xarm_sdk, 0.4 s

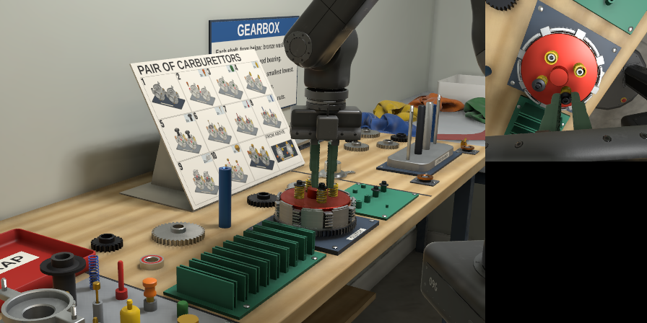R 284 -279 93, 0 0 -100, -99 15 0, 14. Base. Camera 544 720 394, -12 -96 -26, -99 12 1
arm.set_servo_cartesian([284.3, -279.5, 93.4, 180.0, 0.1, -98.6])
arm.set_gripper_position(108)
base.move(0.0, 0.0, 0.0)

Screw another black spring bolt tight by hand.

arm.set_servo_cartesian([283.8, -279.5, 93.6, 180.1, 0.2, -43.2])
base.move(0.0, 0.1, 0.0)
